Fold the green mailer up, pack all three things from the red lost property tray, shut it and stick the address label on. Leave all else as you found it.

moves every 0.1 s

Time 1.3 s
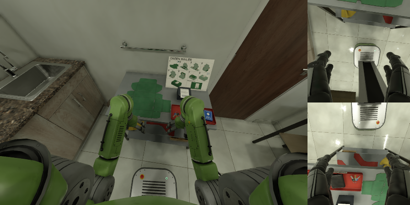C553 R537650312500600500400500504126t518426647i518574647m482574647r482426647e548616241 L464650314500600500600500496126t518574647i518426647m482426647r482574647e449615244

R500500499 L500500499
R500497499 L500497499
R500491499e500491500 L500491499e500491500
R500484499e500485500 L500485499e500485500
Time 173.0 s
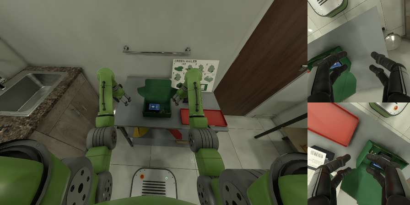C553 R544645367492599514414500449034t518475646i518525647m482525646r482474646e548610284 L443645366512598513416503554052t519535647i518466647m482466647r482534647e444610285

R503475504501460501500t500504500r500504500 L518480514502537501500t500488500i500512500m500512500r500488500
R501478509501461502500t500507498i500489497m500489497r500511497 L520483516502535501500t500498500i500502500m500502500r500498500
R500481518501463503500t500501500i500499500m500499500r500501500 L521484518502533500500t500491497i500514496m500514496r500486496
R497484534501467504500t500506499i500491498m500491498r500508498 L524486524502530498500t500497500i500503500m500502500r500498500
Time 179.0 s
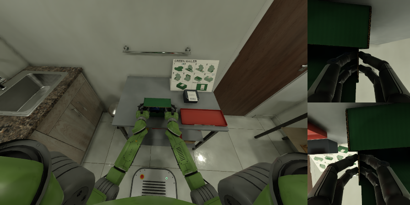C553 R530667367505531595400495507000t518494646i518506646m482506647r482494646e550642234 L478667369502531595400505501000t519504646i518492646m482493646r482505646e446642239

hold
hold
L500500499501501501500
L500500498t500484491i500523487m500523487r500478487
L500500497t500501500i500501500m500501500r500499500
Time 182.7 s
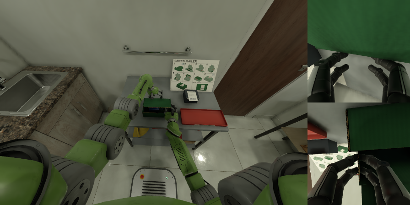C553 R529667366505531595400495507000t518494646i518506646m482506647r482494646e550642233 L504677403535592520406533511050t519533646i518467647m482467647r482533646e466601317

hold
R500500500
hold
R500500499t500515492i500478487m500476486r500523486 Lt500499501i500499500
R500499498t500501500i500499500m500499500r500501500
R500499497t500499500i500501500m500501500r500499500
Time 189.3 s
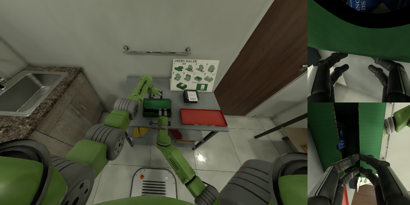C553 R513663354504521598501402521000t518496647i518507646m482506647r482496647e556641230 L504677403535592519406533511051t519533647i518466646m482467647r482533646e466601317

R498472472488500501500t500510495i500486494m500485493r500514493 Li500499501
R499467482484500501500t500503498i500496498m500495497r500505497
R499463491480500501500t500502498
R499462498476500501500i500496498r500504497
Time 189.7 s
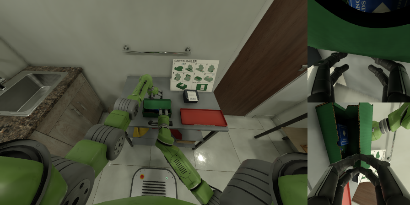C553 R513651346504541591502409541000t518495647i518507646m482507647r482495646e557635229 L504677403535592519406533511051t519533646i518465647m482467647r482533646e466601317

R498468500479499501500i500496498m500495498r500504498 Lt500500501i500501500
R497482500488499500500
R499494499
R500498499 Li500501499
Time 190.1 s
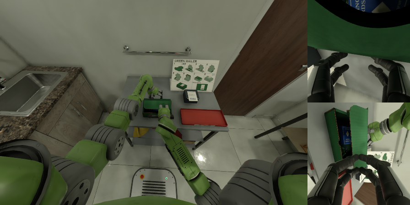C553 R513643346503558582502418558000t518495646i518507646m482507646r482495646e552632235 L504677402534592519406533511051t519533647i518466647m482467647r482533646e466601317

Ri500497499
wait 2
Rt500503499
R499499500m500496498
Rr500504498
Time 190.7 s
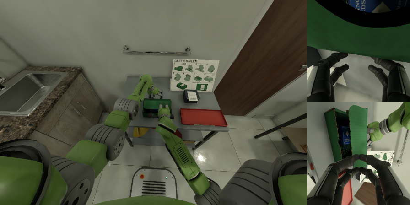C553 R513643346503558582502418558000t518494646i518507646m482507646r482495646e552632235 L504677403535592519406533511050t519533647i518467646m482467647r482533646e466601317

hold
hold
R501497514491500500500t500500499i500499499m500498499r500501499
R502493530482500501500t500489500i500510500m500509500r500490500
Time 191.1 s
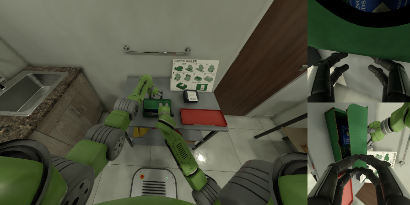C553 R513643351503564577503423564000t518493646i518508646m482508646r482494646e550631238 L504677403534592520406533511050t519533647i518467646m482467647r482533646e466601317

R502488542477499501500t500478501i500521501m500521501r500477501
R502489541478499501500t500476500i500523501m500524500r500475501
R502489527486499501500m500517500
R501494511493499500500t500494500i500507500m500508500r500492500
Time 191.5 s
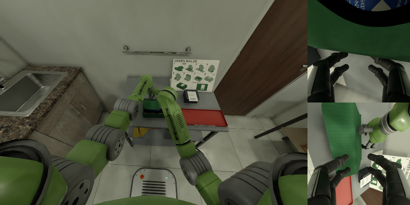C553 R514640363501581558502441581045t518469646i518530647m482530647r482469647e540622260 L505678402535592520406533511050t519533647i518467646m482467647r482533646e466601316

R500506504492500500500t500499500m500502500r500498500
R500516504489500500500t500501500
R501522506490500501500
R501524506494500501500m500499500r500501500
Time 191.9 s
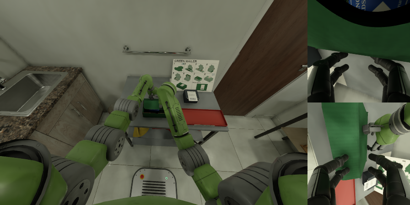C553 R514646366501588548502452588046t518469646i518531647m482531647r482469647e538619268 L504677403535592520406533511050t519533647i518467646m482467647r482533646e466602317

R500522507t500501500i500498500m500498500r500502500
R500521508i500499500m500499500r500501500
R500520505500500500500
R500521500
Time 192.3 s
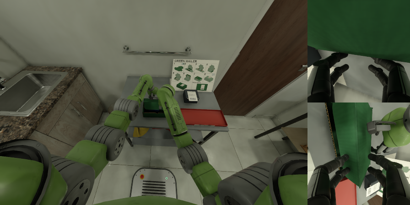C553 R514655368501589546503454589044t518470646i518530647m482530647r482470646e538621270 L504677403535592520406533511050t519533647i518467646m482467647r482533646e466602317

R500522496499500500500
R500522493499500500500 Li500500501
R500521490503500500500
R499519488508500500500
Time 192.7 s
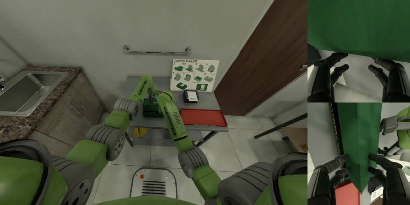C553 R514663365501588547503453588046t518469647i518531647m482531647r482469647e539624266 L504678402535592520406533511050t519533647i518467647m482467647r482533646e466601316

R500513490
R500505495503500500500t500502500m500498500
Ri500497499r500502500
Rt500503500m500496499 Li500500499
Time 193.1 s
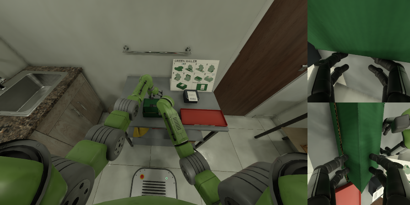C553 R514665364501586551503449586048t518468647i518532647m482533647r482469647e540627261 L504677403535592520406533511050t519533647i518467647m482467647r482533646e466601317

Rt500499500i500500499m500500499r500498500
R499500495498499500500t500492500i500507500m500506500r500491500
R499501490496499500500t500490500i500509500m500508500r500490500
R499500489494499500500i500508500m500507500
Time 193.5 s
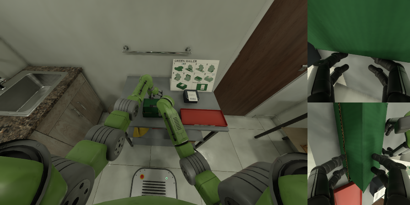C553 R513666362501588548502452588064t518460647i518540647m482540647r482461647e540627261 L504678402535592520406533511050t519533647i518467646m482467647r482533646e466602316

R499500490495499500500t500498500m500504500r500497500
R500505492499499500500
R500513493504500500500r500501500
R500517492506500500500i500497500m500497500
